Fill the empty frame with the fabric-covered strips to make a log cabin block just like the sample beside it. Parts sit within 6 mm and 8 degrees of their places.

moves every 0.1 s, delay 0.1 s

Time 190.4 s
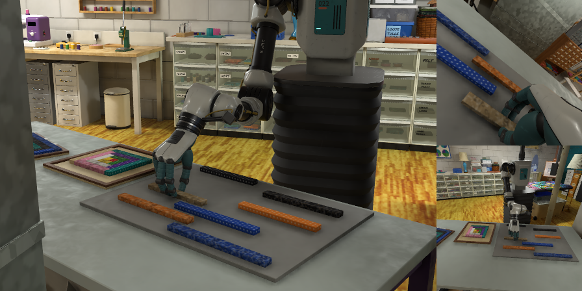C515 R477611556499600498436498423018t515529624i524562625m507562626r490541563l478539556e529578646

R501487500l501501498
R502484501r500500497l501501498
R498484503l500500498
R492487507
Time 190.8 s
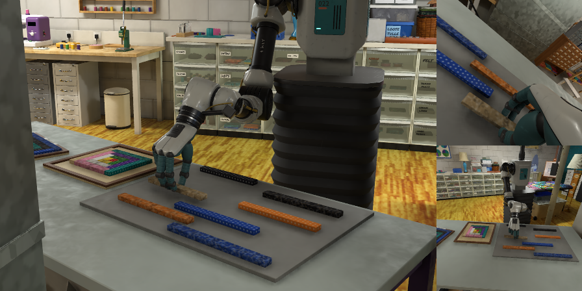C515 R477606556499600498436498423018t515529624i524562625m507562625r490541559l479541554e528578645

R482490514501500499500m499497499r500501498l500501498
R473492521502500499500
R465493526502500499500
R460495529502500498500
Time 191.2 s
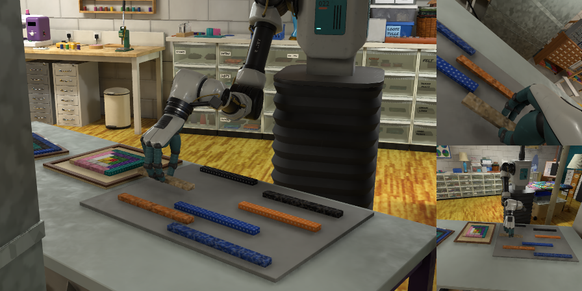C515 R468604562500600500436500423018t515529624i524562625m506562625r490541558l478541552e521578648

R457496532502500498500
R458497532502500498500
R458498531502500498500
R457498531503500498500
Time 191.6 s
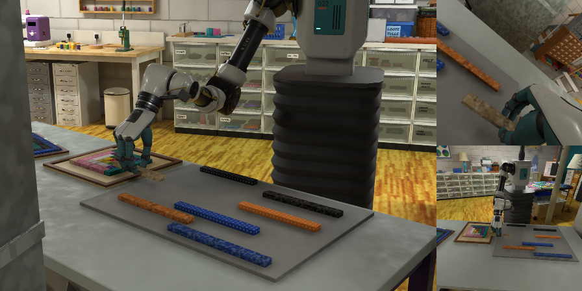C515 R448603577503600503436505423018t515529624i524562625m506562625r490541557l478542552e500574662

R457497531
R457498532502500499500t499507499r500501500
R458499532502500498500
R457499532502500498500
